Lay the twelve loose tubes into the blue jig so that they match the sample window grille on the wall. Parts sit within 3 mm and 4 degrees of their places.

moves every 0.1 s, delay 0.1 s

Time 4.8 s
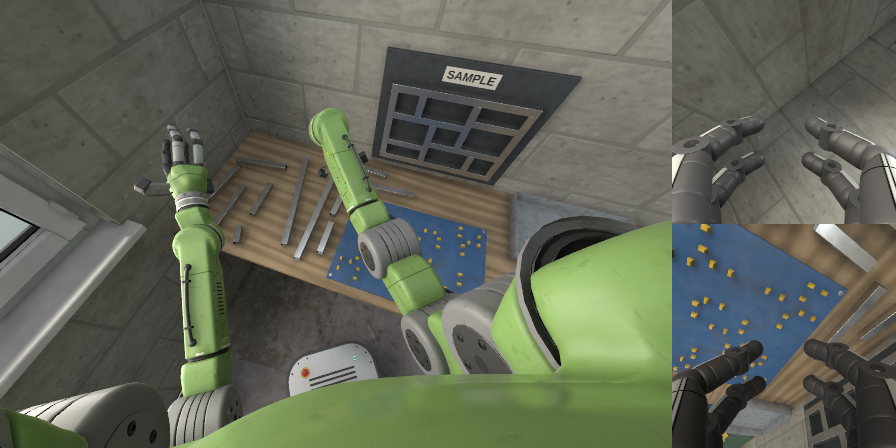C559 R515652374538592507482500598035t518474647i518526646m482526646r482475646e519608298 L409593361470473591573431503035t518525647i518475647m482475647r482525647e444623227

L537521501487512560500
L536527500487514558500
R499500498 L532534502487515557500
L528540505487515557500
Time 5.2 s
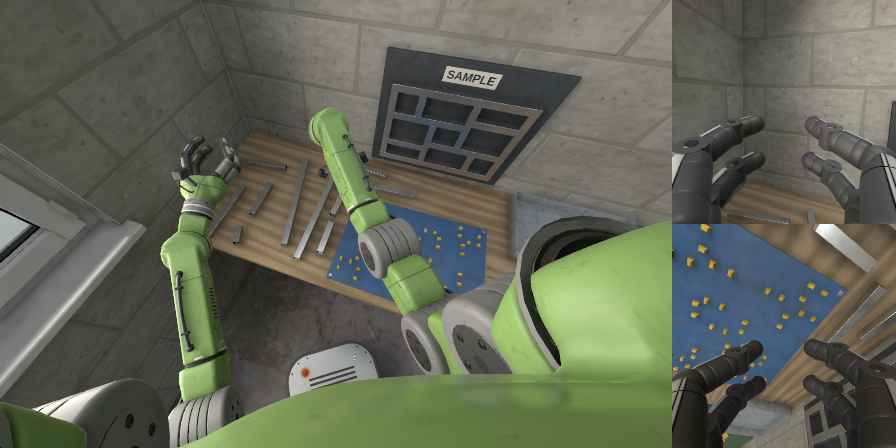C559 R515651375538592507482500598035t518474647i518526646m482526646r482475646e519607298 L426602362508484598599510494035t518525647i518475647m482475647r482525647e444625226

L522540507488516558500
L514532504490517555500
L504525499491518551500
L495523495491517548500
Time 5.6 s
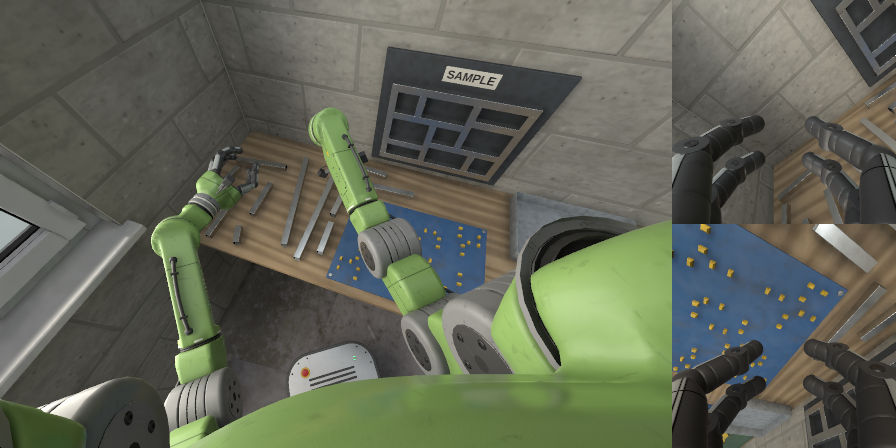C559 R515652375538592507482500598035t518474647i518526646m482526646r482475646e519607298 L436617365530517594557575468035t518525647i518475647m482475647r482525647e442625232

L487523492491516546500
L479522489490515543500
L473519487489514540500
L469516485488514537500
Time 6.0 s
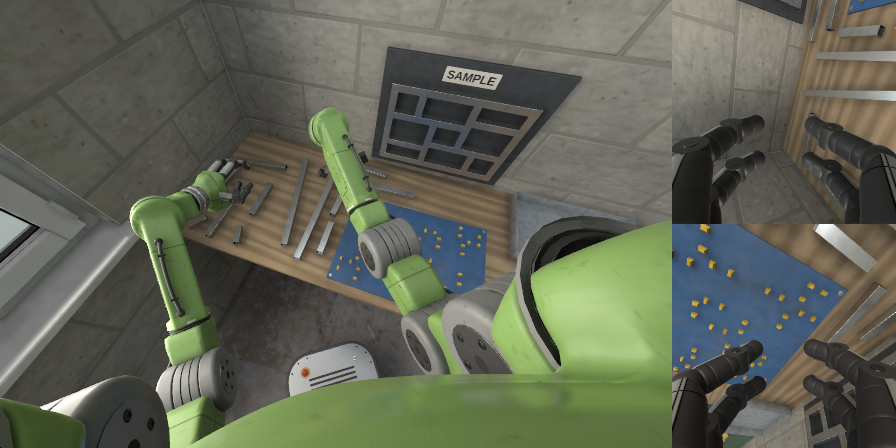C559 R515651374538592507482500598035t518474647i518526646m482526646r482475646e519607298 L430627362528550582492586450035t518525647i518475647m482475647r482525647e438622240

L466514483488513535500
L464510482488512532500
L463507481487510529500
L463502481487509527500
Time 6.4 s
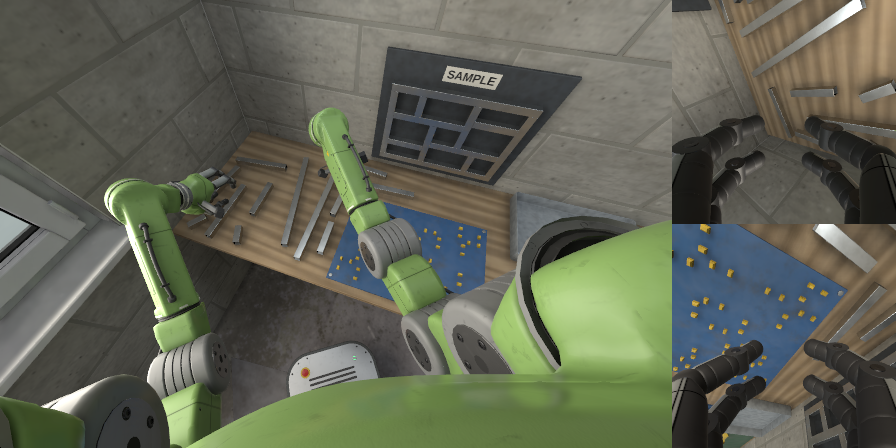C559 R515652374538592507482500598035t518474647i518526646m482526646r482475646e519607298 L415633354511574567444560443035t518525647i518475647m482475647r482525647e435619245

L465500481487508524500
L468499481488507521500
L471497482489506518500
L474496483490505515500
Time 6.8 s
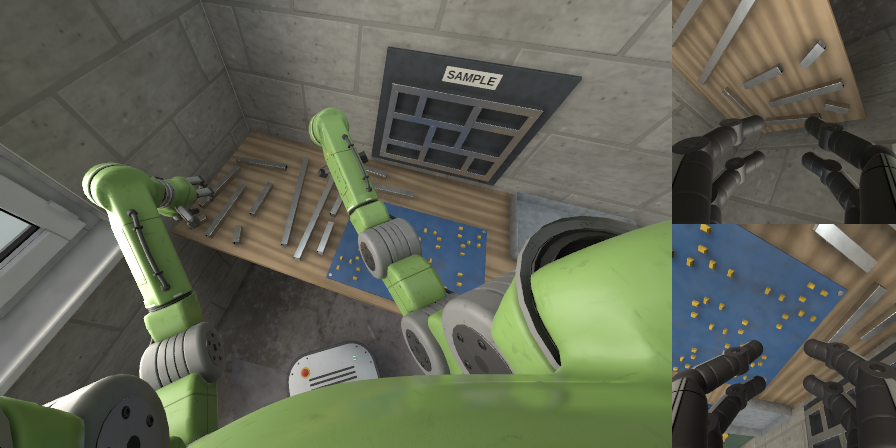C559 R515652374538592507482500598035t518474647i518526646m482526646r482475646e519607298 L401633346491585552422527443035t518525647i518475647m482475647r482525647e433616249

L477496485491504512500
L481496487492503510500
L485496489493503508500
L489497492495502506500
